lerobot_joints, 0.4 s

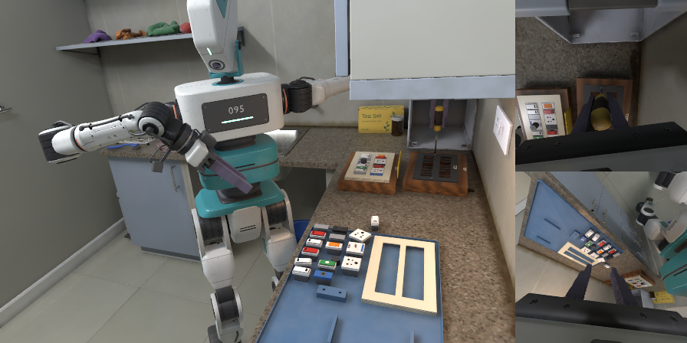R joints 98 52 -83 110 121 -65 -34, 421 -60 284, 0 67 -74, -100 0 0, 46. L joints 87 109 -76 36 81 -98 -105, 32 831 174, -1 0 -100, 52 85 0, 29. Torso joints 382. Base. Camera 1238 -209 666, -90 21 -39, 27 96 -11
{"right_j1.pos": 97.8, "right_j2.pos": 52.1, "right_j3.pos": -82.7, "right_j4.pos": 110.1, "right_j5.pos": 121.4, "right_j6.pos": -65.1, "right_j7.pos": -33.6, "right_grip.pos": 36, "left_j1.pos": 87.1, "left_j2.pos": 109.0, "left_j3.pos": -75.8, "left_j4.pos": 36.1, "left_j5.pos": 80.7, "left_j6.pos": -97.5, "left_j7.pos": -105.0, "left_grip.pos": 22, "t1.pos": 381.9, "forward.pos": 0.0, "left.pos": 0.0, "turn_left.pos": 0.0}

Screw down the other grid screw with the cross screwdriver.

{"right_j1.pos": 97.9, "right_j2.pos": 52.0, "right_j3.pos": -82.7, "right_j4.pos": 110.1, "right_j5.pos": 121.4, "right_j6.pos": -65.1, "right_j7.pos": -33.5, "right_grip.pos": 36, "left_j1.pos": 87.1, "left_j2.pos": 108.8, "left_j3.pos": -75.8, "left_j4.pos": 35.8, "left_j5.pos": 80.6, "left_j6.pos": -97.5, "left_j7.pos": -102.0, "left_grip.pos": 0, "t1.pos": 381.7, "forward.pos": 0.0, "left.pos": 0.0, "turn_left.pos": 0.0}
